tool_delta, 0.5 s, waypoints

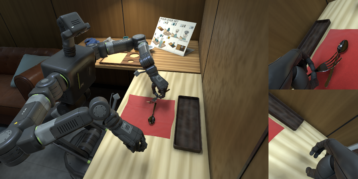R -41 574 408, 0 100 0, 96 0 -29, 34, tips 15 23 124, 24 71 125, 6 71 125, -10 40 66, -21 39 60. L 103 625 767, 0 100 0, -69 0 72, 0, tips 18 -35 106, 20 -51 108, 6 -44 64, -10 -41 57, -22 -41 52. Base. Camera 696, -4 59 81, 100 7 0

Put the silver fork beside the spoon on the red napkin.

R500500500500500500501t500500500i500500500m500500500r500500500l500500500 L561476506500499449501t501496498i500504498m500500500r500500500l501501500 B500500500
